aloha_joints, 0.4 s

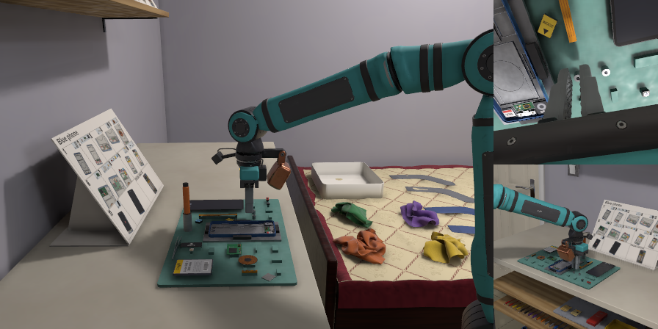R joints 22 3 109 0 68 152, 622 -230 841, 0 0 -100, 10 -100 0, 11. Base. Camera 538 821 1274, 8 -95 -29, -100 -8 -1
[0.390, 0.056, 1.900, 0.002, 1.182, 2.655, 0.10, 0.000, 0.000, 0.000]

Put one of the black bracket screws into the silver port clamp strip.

[0.390, 0.056, 1.900, 0.002, 1.183, 2.655, 0.06, 0.000, 0.000, 0.000]
